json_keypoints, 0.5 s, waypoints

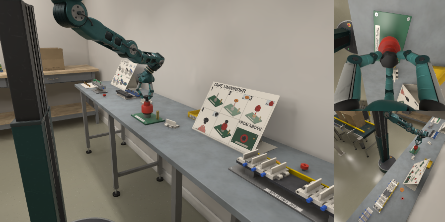R 461 345 150, -1 0 -100, 99 -14 -1, 39, tips 0 -29 152, 24 14 152, -23 13 152. Base. Camera 160 -1123 517, 27 92 -30, 96 -28 0
{"arm": {"points": [462.0, 345.8, 269.9, 431.8, 349.7, 150.1, 490.3, 341.2, 149.7], "thumb": [0.0, -28.5, 152.0], "index": [24.4, 14.1, 151.8], "middle": [-23.3, 13.4, 152.0]}, "base": [0.0, 0.0, 0.000]}

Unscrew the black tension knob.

{"arm": {"points": [460.4, 346.4, 269.8, 430.8, 353.1, 149.9, 489.4, 338.5, 149.8], "thumb": [0.0, -29.5, 152.0], "index": [25.4, 14.1, 151.7], "middle": [-24.6, 13.6, 152.1]}, "base": [0.2, 0.0, 0.001]}
